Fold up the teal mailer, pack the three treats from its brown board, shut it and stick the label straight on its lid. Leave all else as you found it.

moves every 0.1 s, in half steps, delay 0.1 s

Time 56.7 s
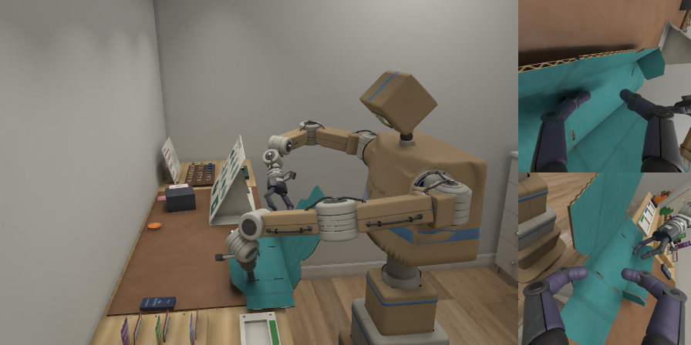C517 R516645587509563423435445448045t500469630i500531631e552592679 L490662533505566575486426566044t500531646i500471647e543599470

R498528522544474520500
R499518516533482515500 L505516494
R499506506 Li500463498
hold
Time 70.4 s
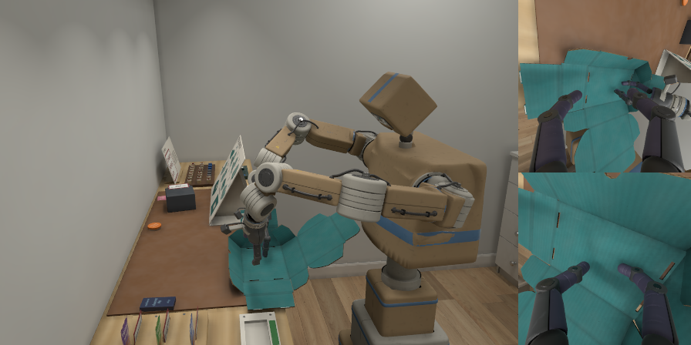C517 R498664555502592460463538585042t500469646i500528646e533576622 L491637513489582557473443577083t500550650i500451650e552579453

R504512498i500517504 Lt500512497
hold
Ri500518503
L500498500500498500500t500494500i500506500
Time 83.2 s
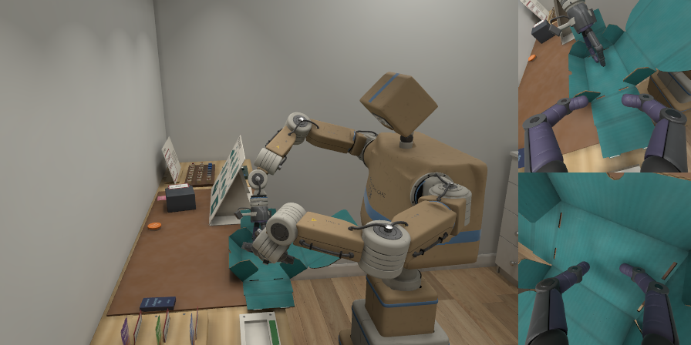C517 R498664554502592460463538585045t500469646i500531646e533576622 L503641508496557582595527485044t500531630i500470630e560600438

Li500499501
Ri500525502 Lt500509505i500490506
Lt500532509i500467511
Lt500552503i500443504
Lt500556491i500442492
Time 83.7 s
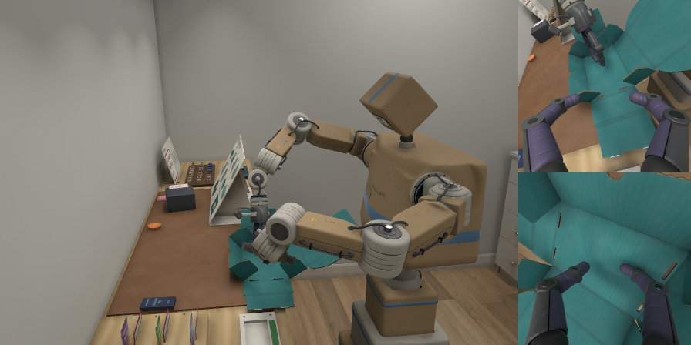C517 R498664554502592460463538585045t500469646i500531646e533576622 L503641508497557582595527485109t500563639i500437642e560600438

Li500464488
Lt500518491i500482490
Lt500506496
hold
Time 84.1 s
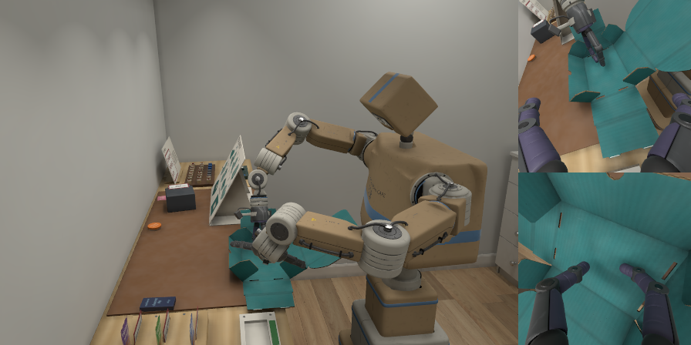C517 R498664554502592460463538585045t500469646i500531646e533576622 L503641508497557582595527485126t500600627i500400630e560600438

L502504504502498498500
L505532512509490487500
L506562521518482476500e509554495
L506576525523480472500e512568501
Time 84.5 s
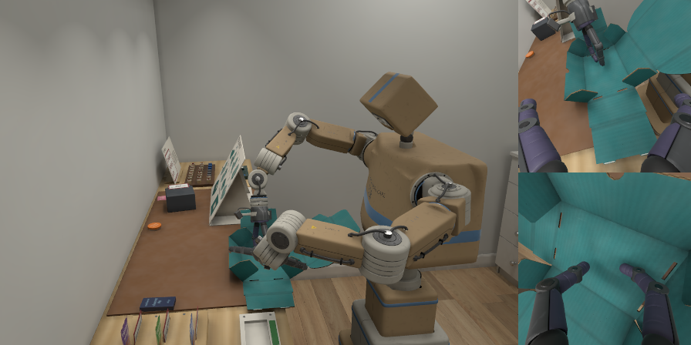C517 R498664554502592460463538585045t500469646i500531646e533576622 L503646510496553584597521491126t500601626i500397629e561603437

L508576525523480472500
L506570527518484478500
L503558528511488485500
L501548532505494492500
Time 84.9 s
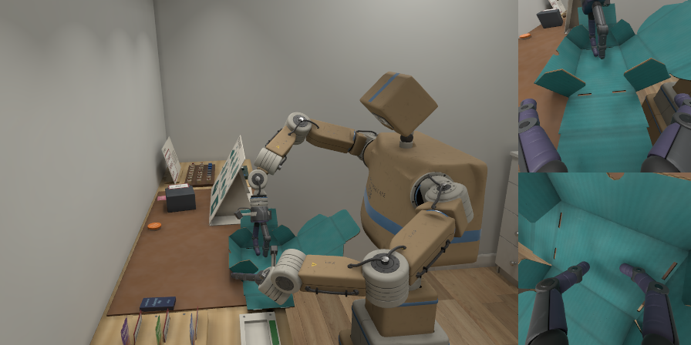C517 R498664554502592460463538585045t500469646i500531646e533576622 L504662515494542591600503505126t500601626i500397629e563617439

L499538534
L499520532
L499504530
L499498530
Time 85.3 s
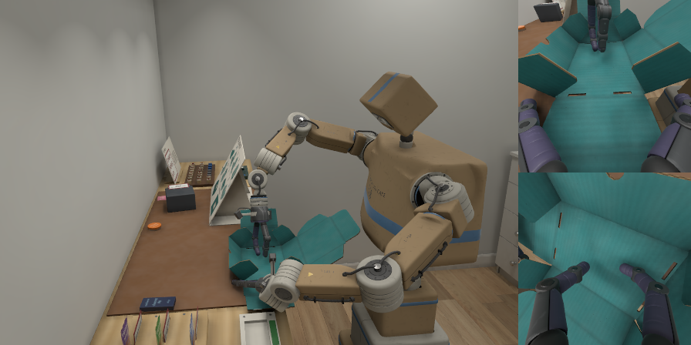C517 R498664554502592460463538585045t500469646i500531646e533576622 L504669522494541591600500507126t500601626i500397629e561624443

L499496528
Ri500525503 L498486518
L499476510
L499472506
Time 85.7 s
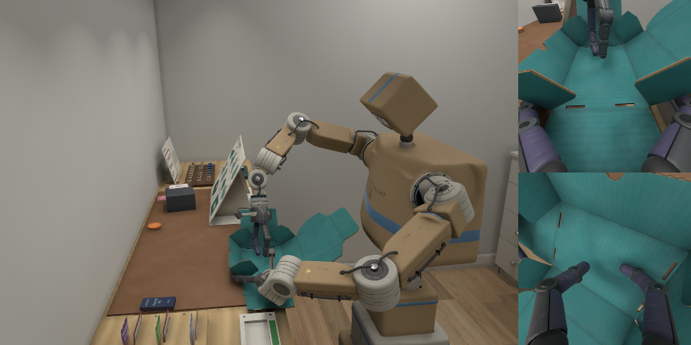C517 R498664554502592460463538585045t500469646i500530647e533576622 L503667526494541591600500507126t500601626i500397628e560624445

L498472504
Ri500525502 L498472504
L499472506500500500500i500501501
L500482504i500502501
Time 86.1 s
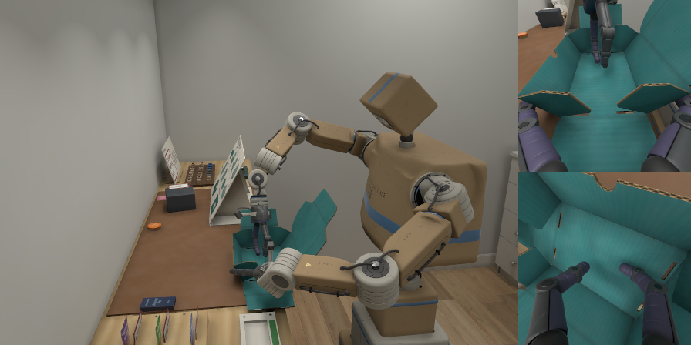C517 R498664554502592460463538585045t500469646i500530647e533576622 L502662526494541591600500507126t500601626i500397628e560622444

hold
hold
hold
hold
